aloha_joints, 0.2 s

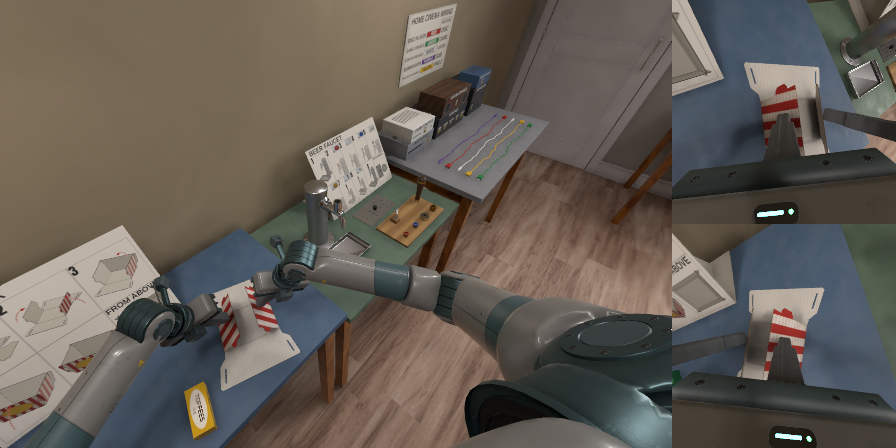R joints 33 28 -53 103 -141 68 59, 613 -65 69, 36 38 -85, 0 -91 -41, 0. L joints 30 23 -48 102 -144 72 55, 614 39 67, 36 -38 -85, 0 -91 41, 0. Torso joints 876. Base. Camera 129 -39 786, 64 -34 -69, -47 -88 0
[0.522, 0.396, -0.838, 1.775, -2.521, 1.265, 0.964, 0.00, 0.580, 0.497, -0.930, 1.796, -2.454, 1.195, 1.022, 0.00, 0.876, 0.000, 0.000, 0.000]

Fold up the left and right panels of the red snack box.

[0.489, 0.392, -0.812, 1.727, -2.459, 1.159, 0.924, 0.00, 0.552, 0.494, -0.909, 1.740, -2.377, 1.085, 0.963, 0.00, 0.876, 0.000, 0.000, 0.000]
